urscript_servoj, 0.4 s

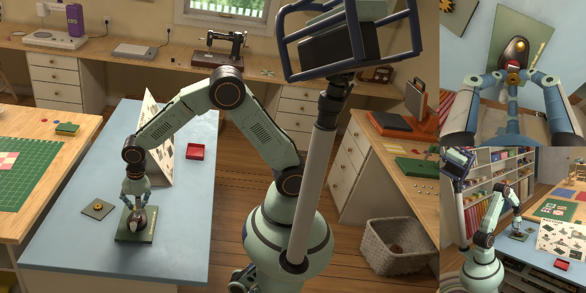R joints -16 32 102 -2 42 -167, 475 142 100, -1 0 -100, -100 -8 1, 22, tips 0 -19 146, 17 10 146, -16 9 146. Torso joints 309. Base. Camera 75 924 958, 15 -82 -55, -96 -25 12
servoj([-0.2857, 0.5508, 1.7804, -0.0366, 0.7348, -2.9129])
rq_move(216)
set_thumb([0.000, -0.019, 0.146])
set_index([0.017, 0.010, 0.146])
set_middle([-0.016, 0.009, 0.146])
set_torso([0.309])
set_base([0.000, 0.000, 0.0000])

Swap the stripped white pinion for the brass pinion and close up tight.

servoj([-0.4028, 0.5105, 1.7782, -0.0574, 0.7735, -2.8361])
rq_move(243)
set_thumb([0.000, -0.008, 0.140])
set_index([0.001, 0.001, 0.138])
set_middle([0.000, 0.002, 0.138])
set_base([0.000, 0.000, 0.0001])
